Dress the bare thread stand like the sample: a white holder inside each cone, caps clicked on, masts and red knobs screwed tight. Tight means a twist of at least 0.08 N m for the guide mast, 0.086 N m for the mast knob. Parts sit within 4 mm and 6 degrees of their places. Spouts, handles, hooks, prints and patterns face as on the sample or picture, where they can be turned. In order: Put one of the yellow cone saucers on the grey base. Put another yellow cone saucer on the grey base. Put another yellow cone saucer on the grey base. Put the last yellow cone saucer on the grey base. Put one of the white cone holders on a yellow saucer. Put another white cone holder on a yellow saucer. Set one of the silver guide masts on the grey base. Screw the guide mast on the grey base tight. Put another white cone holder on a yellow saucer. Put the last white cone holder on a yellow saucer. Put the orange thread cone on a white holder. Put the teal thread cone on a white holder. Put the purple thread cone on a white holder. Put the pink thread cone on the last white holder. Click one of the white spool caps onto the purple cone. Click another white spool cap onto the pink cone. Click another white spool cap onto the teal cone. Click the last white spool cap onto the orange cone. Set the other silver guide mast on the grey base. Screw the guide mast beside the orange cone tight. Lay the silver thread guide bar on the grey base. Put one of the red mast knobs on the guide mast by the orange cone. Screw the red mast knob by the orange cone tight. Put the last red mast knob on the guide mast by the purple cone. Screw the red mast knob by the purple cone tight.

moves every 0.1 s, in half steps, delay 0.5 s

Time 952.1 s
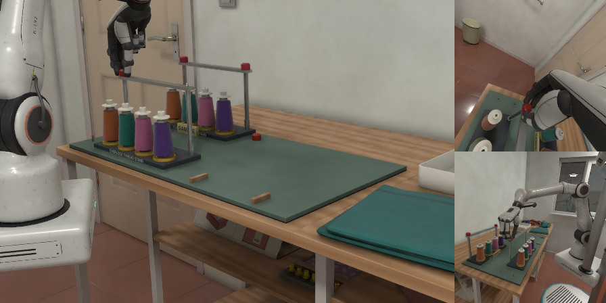C517 R425567676499600498457502590018t521546676i534586678m509585678r486558584l470558576e405485556

R498498496500548498500
R498498498500548498500r500502499
R498498498500548498500
R498498498498550498500
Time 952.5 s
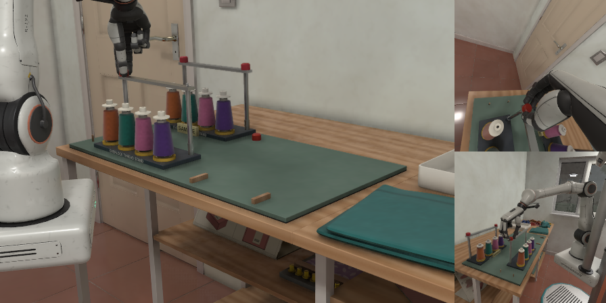C517 R425567676499600499501501600018t521546676i534586678m509585678r486559580l469559572e399482545

R498498498498552496500
R498498498498554496500
R498498498500564498500
R498498498500580498500
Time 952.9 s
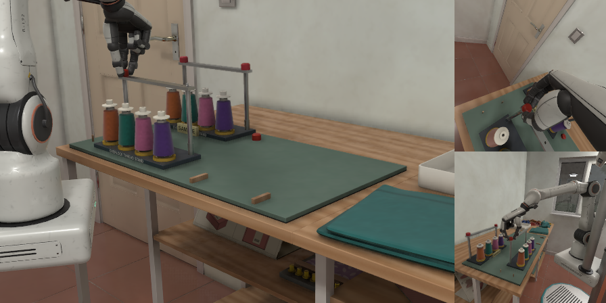C517 R425567676499600500532501595018t521546676i534586678m509586678r486560580l469559572e398482543

R498498498498590498500
R500498500496592498500
R500498500496592500500
R500498500498590500500
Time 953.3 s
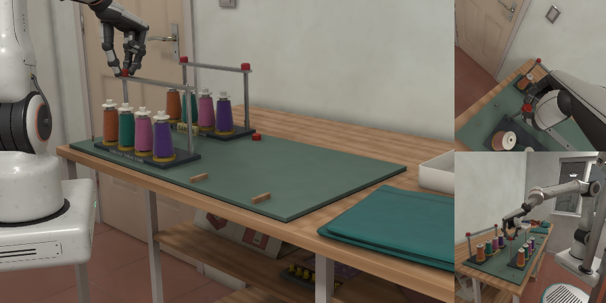C517 R425567675500600500565500576018t521546676i534586678m509586678r486561579l469559572e397482546

R500498500498586500500
R500498500496580500500
R500500500496570500500
R500498498498558500500
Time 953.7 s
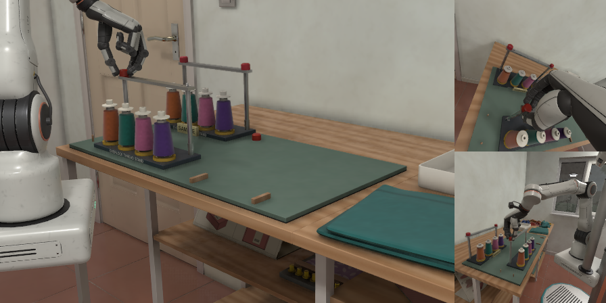C517 R425567676500600501598500522019t521546676i534586678m509585678r486561579l469559572e395486560

R500498498498554502500
R500498498498550502500
R500500500500532502500
R500500498500512500500
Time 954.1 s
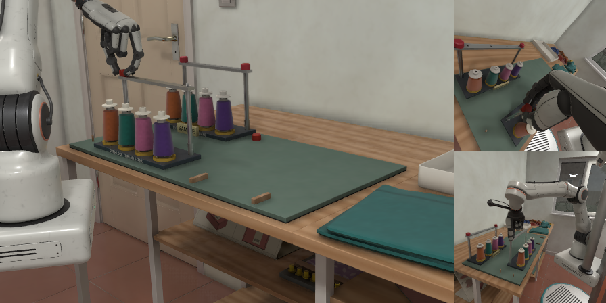C517 R425567676500600501591500459019t521546676i534586678m509585678r486561579l469559572e394496581

hold
hold
Rt501506498i499496499m500497499
Rt500502500i500499500m500499500
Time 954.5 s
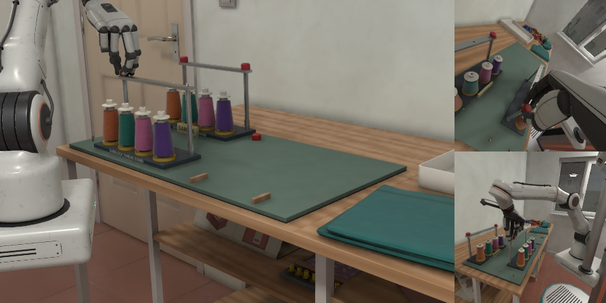C517 R424567676501600500567499426019t521546676i534586678m509585678r486561579l469559572e396506594

R500498498500496502500t500499500i500501500m500501500
R500498498500488502500t500499500m500501500
R500498496500470500500t500498500i500502500m500502500
R500498496500450500500t500498500i500503500m500503500
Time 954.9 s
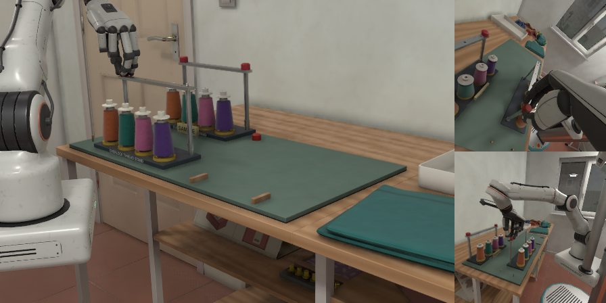C517 R424567676501600500563499422019t521546676i534586678m509585678r486561579l469559572e396508595

R500498496502440500500t500495500i500506500m500506500r500499501l500499501
R498498498502430500500i500507500m500506500r500498506l501498505
R498498498502424500500t501497500i500506500r500498505l501496506
R500496496502418500500i500501500r500498509l501498507
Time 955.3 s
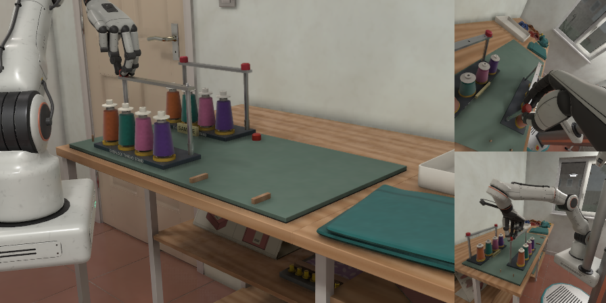C517 R425567676500600499568499427022t521544677i534587678m509587678r486561579l469559572e396507595

R500496496504412500500r499500505l500499504
R500496496504408500500r499501505
R500496496504406500500r500500503l501500502
R502496496504408500500l501500502
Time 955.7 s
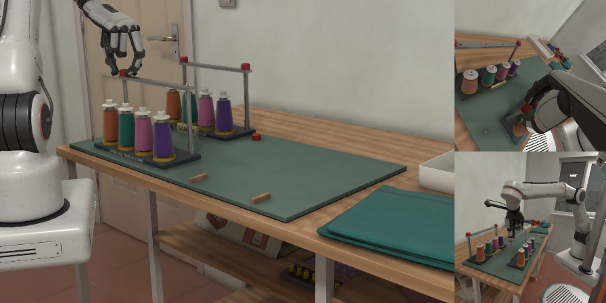C517 R424567676500600498596500473033t521539677i534595678m509593678r486559584l469557576e394494577

R502496496504418500500r500499502l501500502
R502496496504428500500r500499502l500500503
R500498496504434500500
R502496496504444500500r500499501
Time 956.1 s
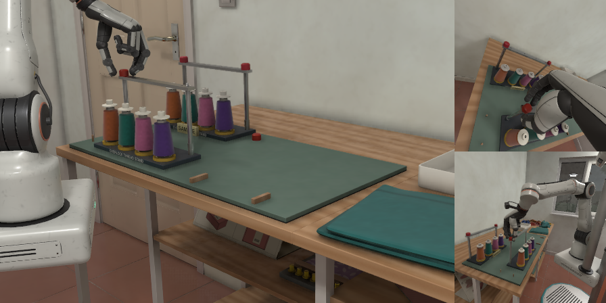C517 R424567676500600498595501532033t521539677i534594678m509593678r485559590l469556580e395486562

R504496498502450500500
R504498498502452502500l501500500
R502498498502452502500
R502498496502454502500
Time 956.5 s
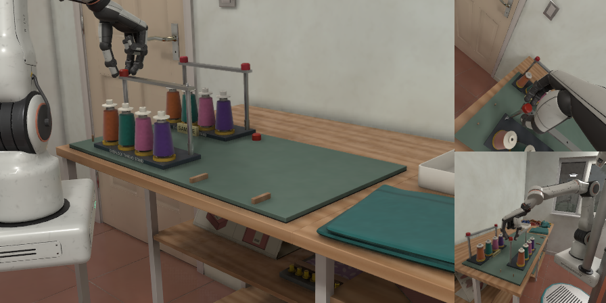C517 R424567675501600498560501580034t521539677i534594678m509594678r486558593l469555584e397482547

R502498498502454502500
R504498498502452502500
R504498498500450502500
R502498498500446502500
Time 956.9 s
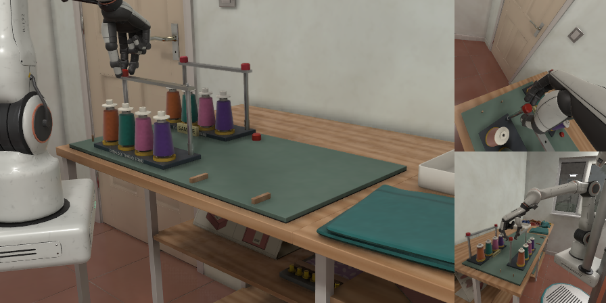C517 R425567675501600499521501598034t521539677i534594678m509594678r486557594l470556585e398482544

R500498500500442502500
R502498500500440502500
R502498500500434502500
R502498500500424504500
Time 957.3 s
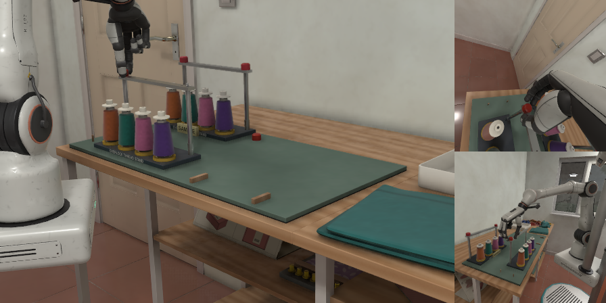C517 R425567675501600499490501599034t521539677i534594678m509594678r486557594l470556585e400482546

R500500500498418504500
R502500498498414502500
R500500498498414502500
R500500500496424502500
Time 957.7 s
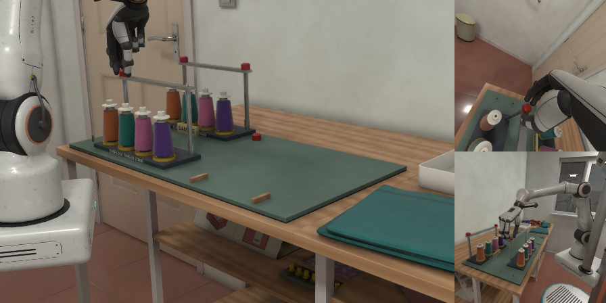C517 R425567676502600500449501586034t521539677i534594678m509594678r486557594l470556585e405484555

R500500500496434502500
R498500498496446502500
R498500498496458502500
R498500500496472500500
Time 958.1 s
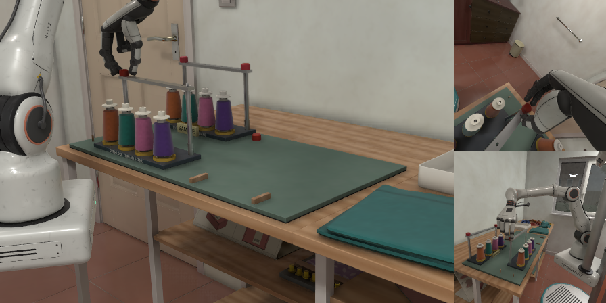C517 R425567676501600501405501532034t521539677i534594678m509594678r486557594l470556584e415495575

R500500498496486500500
hold
hold
hold
